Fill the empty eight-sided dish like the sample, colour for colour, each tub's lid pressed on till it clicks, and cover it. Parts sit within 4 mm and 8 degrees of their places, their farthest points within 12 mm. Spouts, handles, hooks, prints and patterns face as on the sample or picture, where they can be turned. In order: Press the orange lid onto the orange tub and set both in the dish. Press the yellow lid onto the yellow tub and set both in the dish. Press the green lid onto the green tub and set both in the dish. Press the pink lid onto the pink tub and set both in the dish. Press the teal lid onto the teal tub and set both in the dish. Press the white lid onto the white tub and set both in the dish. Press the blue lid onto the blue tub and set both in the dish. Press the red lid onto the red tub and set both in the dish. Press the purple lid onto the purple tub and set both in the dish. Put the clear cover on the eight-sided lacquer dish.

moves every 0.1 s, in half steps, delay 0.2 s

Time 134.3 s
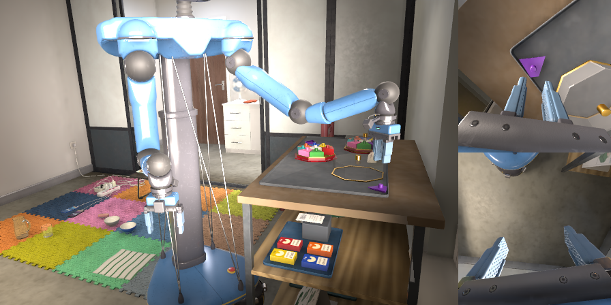C513 R440623502500600500599500489094e410579583 L628579529499600501465499594028e563537586

R498540503e519540447 L524458481e522472467
R496530502e520540445 L524448481e523468465
R496516502e519526447 L523436482e522456467
hold
R498504503
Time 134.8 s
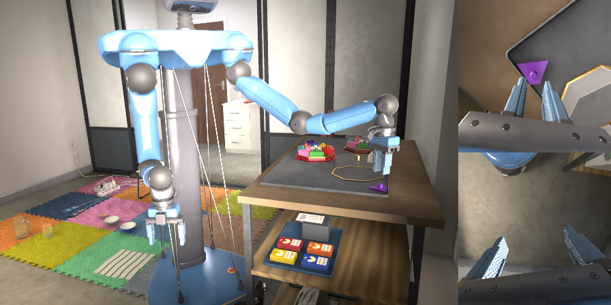C513 R440633502500600500599500489094e410590582 L628589529499600500465500594028e564547586

hold
hold
hold
L525448479
L529466477
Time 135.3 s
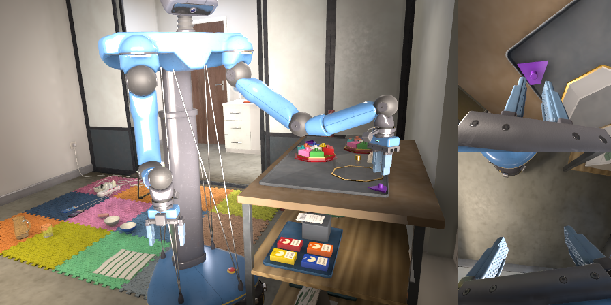C513 R440633502500600500599500489094e410591582 L628589529500600500465500594028e564548586

L529470477482500477500
L532460476481500476472
L533444475479500475500
L534426473
hold
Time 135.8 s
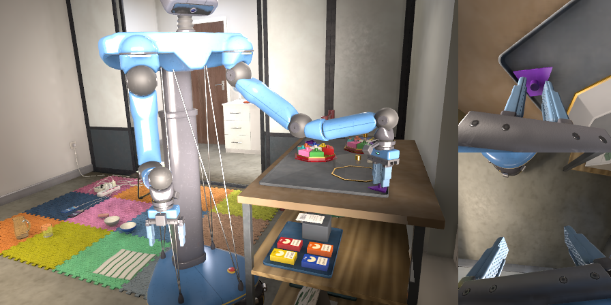C513 R440634502500600500599500489094e410591582 L628601529499600501465499594028e563550586

hold
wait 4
R498502503 L536404472
R499494502e519492450 L536396472e524418463
R499484502e519480450 L537384470e524408463
R498474503e519470450 L537372470e524396463
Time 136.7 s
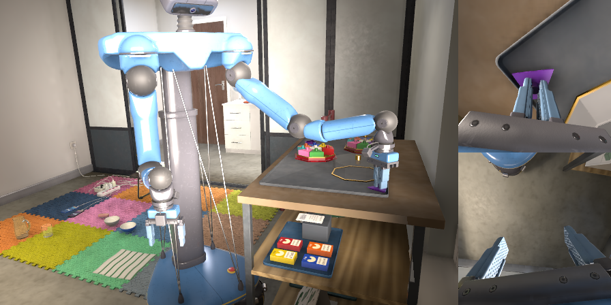C513 R440633502500600500599500489094e410591582 L628602529499600501465499594013e563550586

R496466505e519462450 L536364472e524390463
R498458503e519460447 L536354472477500473500e524386463
R498454503e520460445 L538348471e524386463
R496460502e519460447 L538354471e524386463
R496464502e519460447 L537360470478500472500e524388463
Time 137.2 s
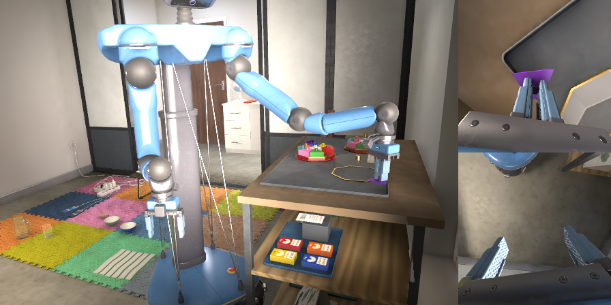C513 R440624502500600500599500489094e410583582 L628593529499600501465499594013e563542586

R498466503e519460447 L536360472e524388463
R498466503e519460447 L534360473e524388463
R498464503e520460445 L534358473e526386464
R498466503e520460445 L536360472e526386464
R498468503e520460445 L536360472e524386463
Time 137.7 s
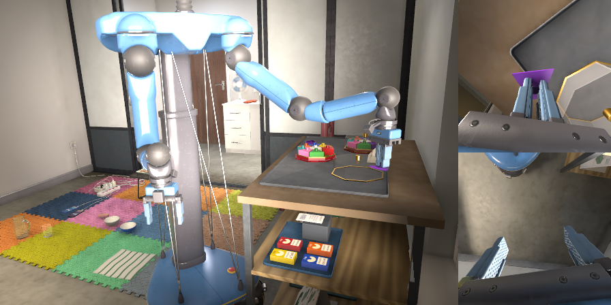C513 R440613502500600500599500489094e410572583 L628581529500600501465499594013e563532586

R496464502e521460444 L536356472e524386463
R496464502e521460444 L536354472476500472500e526386462
R499464502e521460444 L536350472e526384462
R498466503e521460444 L534352473e526382462
R496464502e521458444 L534352473e527382460
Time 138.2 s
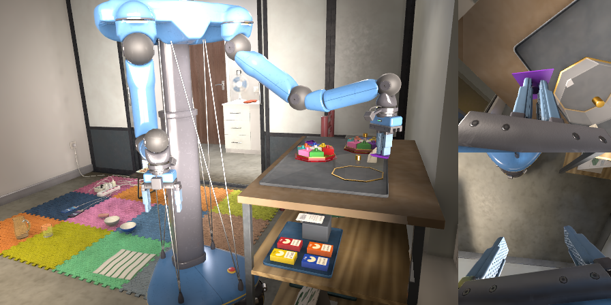C513 R440602502500600500599500489094e410562583 L628570529500600500465500594013e562521587

R496464502e521458441 L536352472e527380460
R498464503e521460441 L536352472e527380460
R498462503e521460441 L536348472e527380460
R498462503e521460441 L536346472e527380460
R498466503e522460439 L537346473e527380460
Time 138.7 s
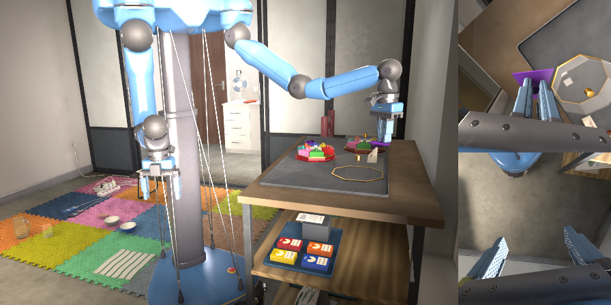C513 R440592502500600500599500489094e410550583 L628560529500600500465500594013e562510587

R496468505e522460439 L537348473e527382460
R495468504e522460439 L536348472e527382460
R496468502e522460439 L536350472e527382460
R498476503e522460439 L536356472e527382460
R498486503e522470439 L536364472e527392460
